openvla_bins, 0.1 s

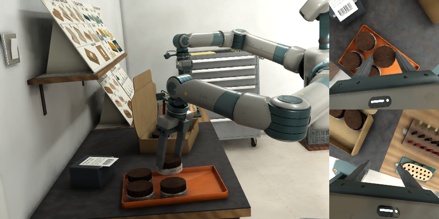R 107 -90 1888, 9 97 23, -21 -20 96, 100. L 14 165 1217, -14 91 40, 65 -22 73, 78. Base. Camera 519, -8 -97 -23

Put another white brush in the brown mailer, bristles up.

128 128 128 128 128 128 199 128 128 128 128 128 128 135 128 128 128
